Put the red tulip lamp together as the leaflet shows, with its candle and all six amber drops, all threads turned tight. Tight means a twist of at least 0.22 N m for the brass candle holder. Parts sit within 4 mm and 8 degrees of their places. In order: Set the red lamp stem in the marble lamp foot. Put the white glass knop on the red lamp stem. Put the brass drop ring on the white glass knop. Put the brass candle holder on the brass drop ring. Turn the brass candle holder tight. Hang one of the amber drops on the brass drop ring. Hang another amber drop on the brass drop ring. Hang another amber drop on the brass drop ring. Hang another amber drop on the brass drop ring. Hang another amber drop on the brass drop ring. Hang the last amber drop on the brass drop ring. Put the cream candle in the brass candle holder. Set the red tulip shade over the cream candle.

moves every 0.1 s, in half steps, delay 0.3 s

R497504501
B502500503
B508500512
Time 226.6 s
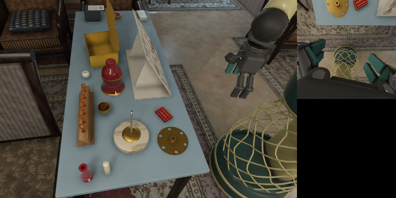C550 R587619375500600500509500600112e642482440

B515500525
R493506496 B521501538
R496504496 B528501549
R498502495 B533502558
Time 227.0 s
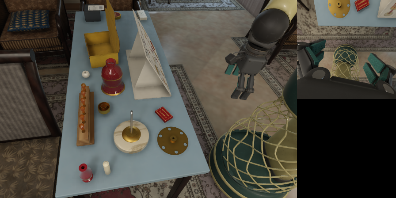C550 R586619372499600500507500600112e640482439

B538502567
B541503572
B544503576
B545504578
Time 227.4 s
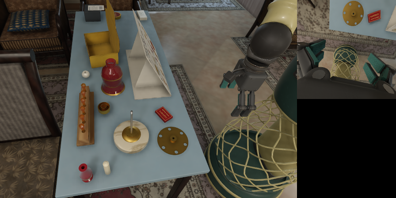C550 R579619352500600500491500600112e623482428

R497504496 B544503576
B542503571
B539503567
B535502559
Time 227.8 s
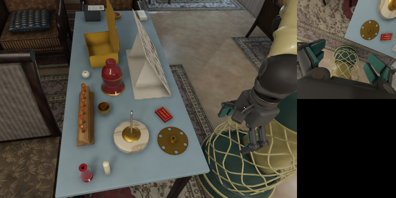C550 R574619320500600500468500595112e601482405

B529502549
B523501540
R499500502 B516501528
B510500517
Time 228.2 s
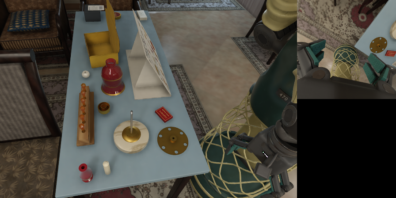C550 R575620294500600500451500587112e585482381

hold
R516492512
hold
hold
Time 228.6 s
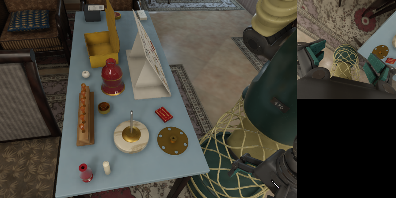C550 R575620283500600500445500583112e582481371

hold
hold
R504500502
hold
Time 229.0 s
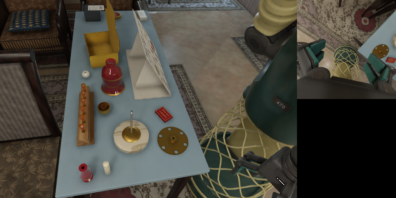C550 R576620284500600500445500584112e582481371

hold
hold
R484496505500500500460
R461494507500500500460
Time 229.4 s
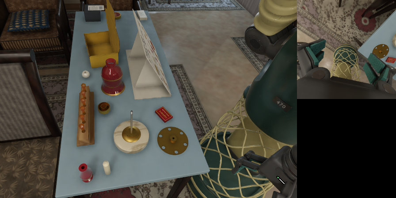C550 R577620284500600500445500584112e582481371

R434500512500500500460
R413512517500500500460
R396522520500500500477
R384530523
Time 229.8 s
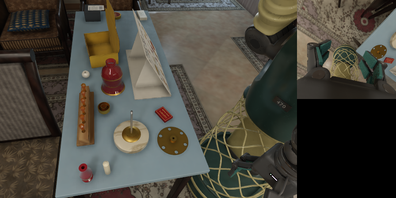C550 R571618286500600500445500583080e580481373

R377536524e423530520
R374538525
R371540526
R372540524499498502500
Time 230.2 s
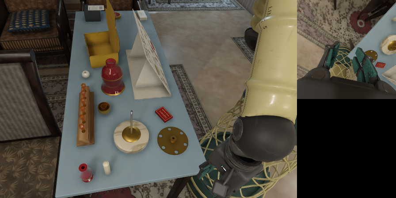C550 R549623290500600500445500583049e567485376

R375542523
R375542523
R374542525e433548518
R374542525e432552520
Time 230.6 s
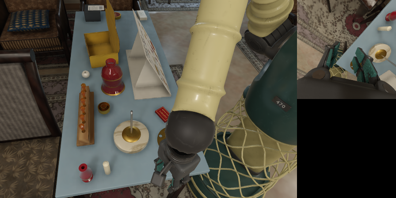C550 R521631296501600500444501583049e550493380

R374542525e436554517
R375542523e439554515
R379542523e443558512
R383542520e448560510
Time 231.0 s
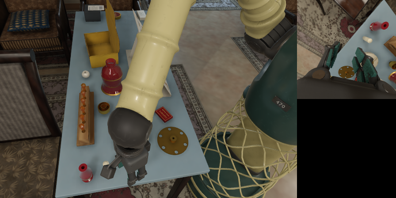C550 R494640301501600500444501583049e535505384

R396540520e454556508
R414536516501498503500e462548504
R439532510
R462528506
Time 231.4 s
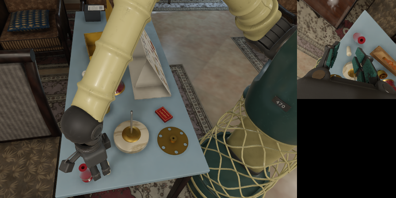C550 R469648307501600500444501583049e521518387

R481516502
R494506499
hold
hold
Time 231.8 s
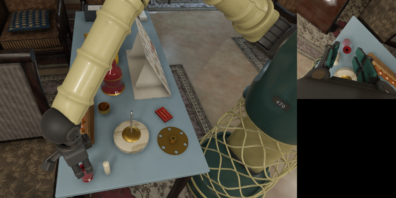C550 R457655309501600500444500583049e515528387

hold
hold
R503502499
hold
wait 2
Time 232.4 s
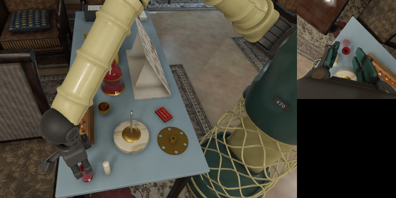C550 R456655309500600500443500582049e514528387

R502514501
R503528504
R503538504
R502540501
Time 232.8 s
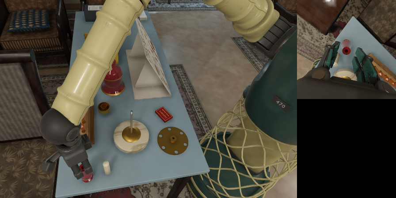C550 R457655309500600500443500582049e514528387

R502536501
R500526500
R500512500
hold
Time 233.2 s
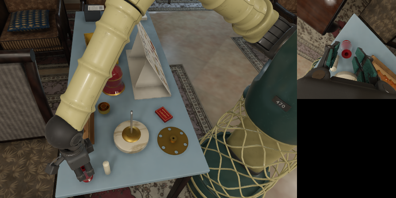C550 R457663309500600500443500582049e513531385

hold
R501502498
R501502498500500500460
R500502500500500500460
R500502500500500500460
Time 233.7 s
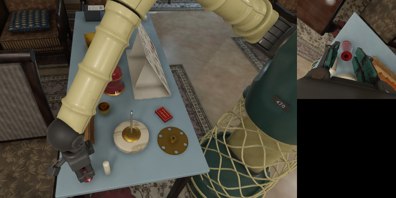C550 R457665310500600500443500582049e512533384

R502502501500500500475
R501498498
R501484498
R500462500
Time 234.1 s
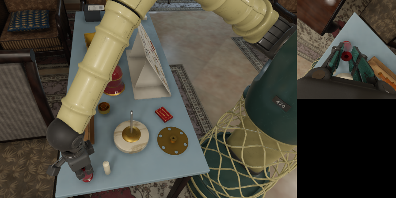C550 R457665310500600500443500583025e512533384

R503440508e513462529
R507424517
R513416538
R522412555
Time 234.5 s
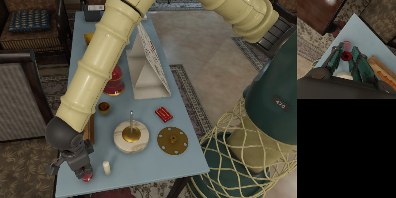C550 R457661309500600500443500583025e513531385

R541414567
R558420569e547422581
R568424569e552426584
R571426569e558428582
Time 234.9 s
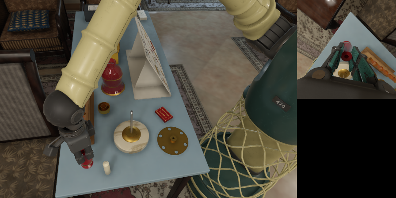C550 R460644317499600500443500582025e519518395

R568430565e559434578
R566436560e558442573
R558448553
R549458546
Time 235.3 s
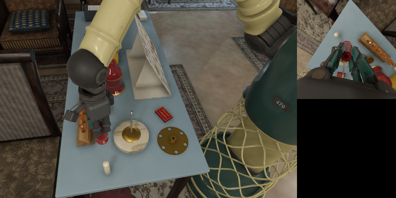C550 R473627331499600499443500582025e530502412

R537476534
R526490524
R514500512
hold
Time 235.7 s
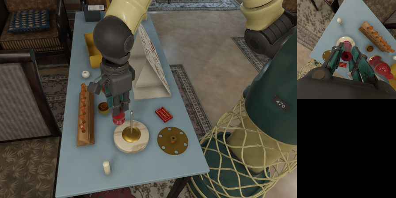C550 R486616343499600499443500582025e541492426

hold
hold
R507500508
R513500515
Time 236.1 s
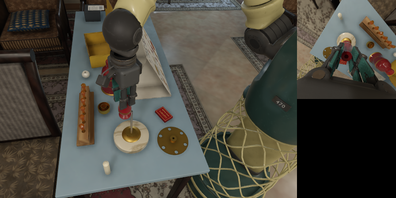C550 R490614346500600500443500582025e544490429

R517502520
R518502522
R517506520e510496525
R514508518
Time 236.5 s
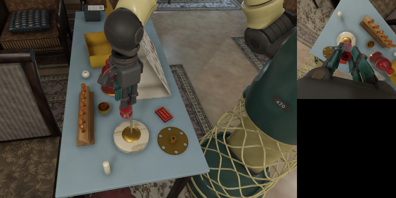C550 R491614348500600500443500582025e545489430

R510512512
R506512505
R502508501
hold
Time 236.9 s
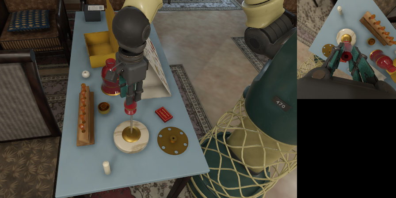C550 R494615352500600500443500582025e546489434

hold
hold
hold
R503504499
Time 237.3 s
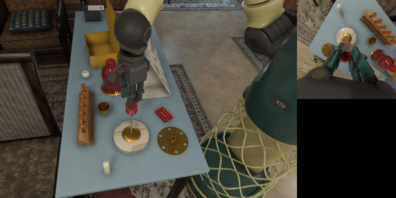C550 R495617353500600500443500582025e546489434

R502510501
R500512500
R501510498
R501510498
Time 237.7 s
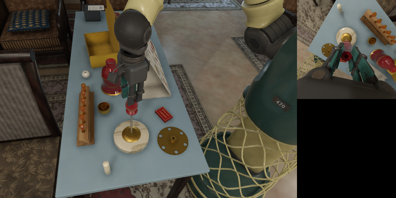C550 R495618353500600500443500582025e546489433

R502510501
R502510501
R500510500
R501510498
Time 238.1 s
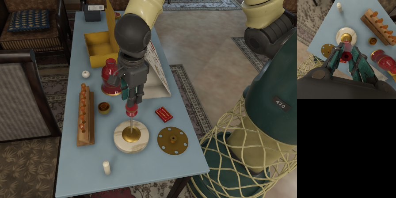C550 R495620353500600500443500582025e545489432

R501510498
hold
hold
hold
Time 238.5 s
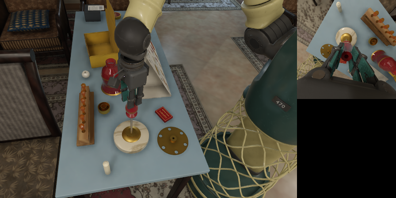C550 R495622353500600500443500582025e544490431

R502516501
R503534499
R501550498
R500558500e476516481
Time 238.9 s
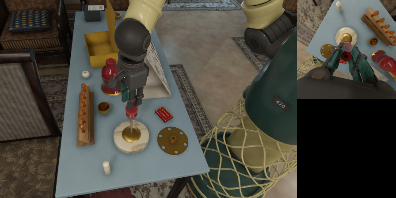C550 R495623353500600500443500582025e544490431

R502568501e470522479
R500572500
R500574500
R503568499
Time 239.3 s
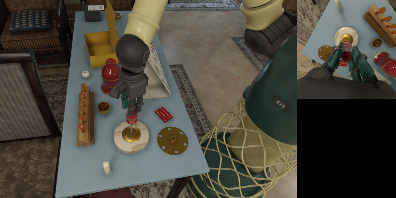C550 R495634353500600500443500582025e540493426

R503554499
R502540501
R502526501
R501518498
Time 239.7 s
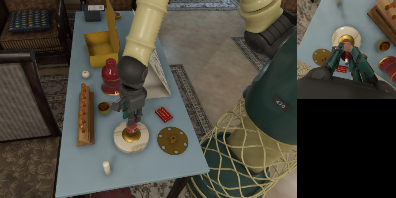C550 R495649353500600500443500582025e533499418

R501512498
R502508501
R502504501
R503504499
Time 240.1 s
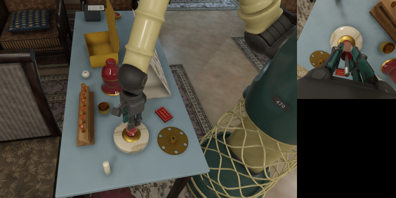C550 R495654353500600500444500583025e531501414

hold
hold
R500500500
hold
hold
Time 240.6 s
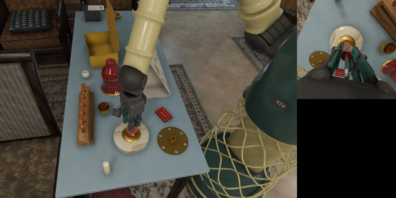C550 R495655353500600500444500583025e530502413

hold
R501502498500500500533
hold
R503504499
hold
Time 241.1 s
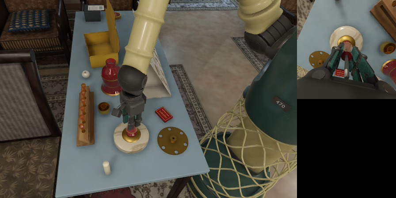C550 R495655353500600500444500583025e530502413

hold
hold
R500494500
R500476500
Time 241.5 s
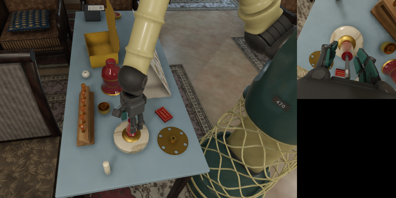C550 R495655353500600500444500583058e530502413

R500454500
R500432500
R498416504e537466561
R488406514e539468575
R472412533e534476581
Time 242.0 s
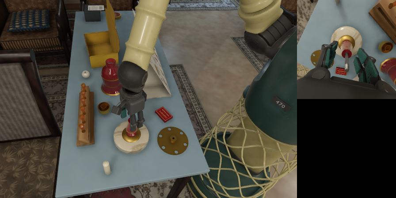C550 R495650353500600500443500582058e533499416

R447442563e515496588
R424476585e495514587
R413502595501498498500e485526580
R410512596e481532571
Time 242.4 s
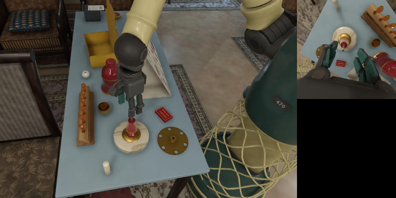C550 R492631356499600500443500582058e540493430

R410518592502498501500e476538562
R408524586e472542553
R407534585502498501500e469546545
R407544584e465550539
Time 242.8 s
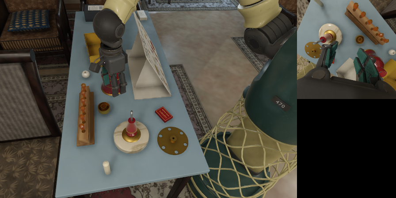C550 R475628375501600499442501582058e537498447

R413552582502498501500e464552536
R418556585501496503500e465554534
R425560588e469556536
R432564592501498503500e472558538
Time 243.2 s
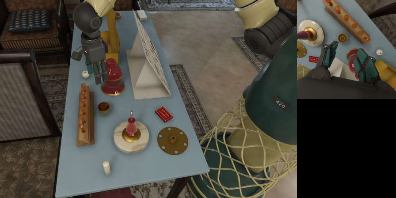C550 R456634394501600499441501581058e530509458

R438568594502498501500e475558537
R444570595502498501500e478558536
R449570593e480558537
R458566586e483554534
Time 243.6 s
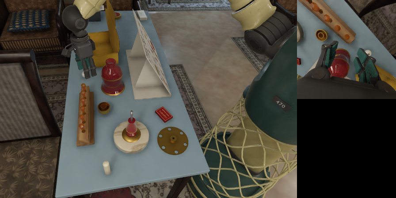C550 R440646412501600499440501580058e523522467

R466562574501498503500
R473554558
R482544540
R490532524
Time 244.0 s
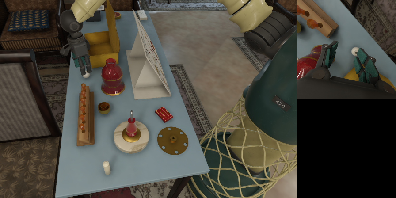C550 R429660432501600499439501579058e518535474

R497516510
R501504503
hold
hold
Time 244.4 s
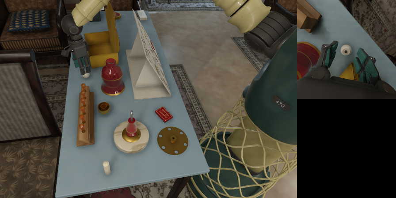C550 R425670441501600499438501579058e515543477

hold
R507508499
R511518501
R509530504
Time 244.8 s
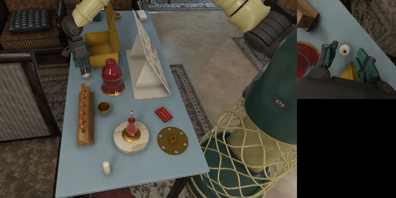C550 R425670442500600500438500579058e515543477

R505536503
R503534499e495516502
R503528499
R503522499
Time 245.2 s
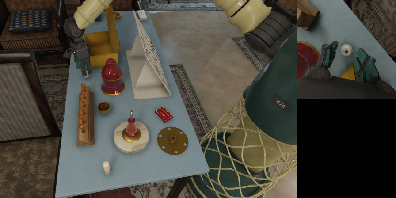C550 R426673442500600500438500579058e515544477

R501514498
hold
R503502499
hold
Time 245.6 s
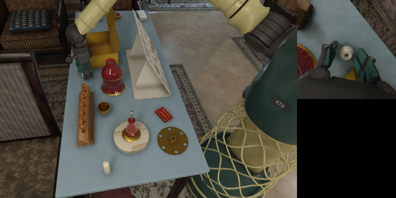C550 R426680442500600500438500579058e513547477

hold
R500502500500500500460
R500502500500500500460
R501500498500500500460
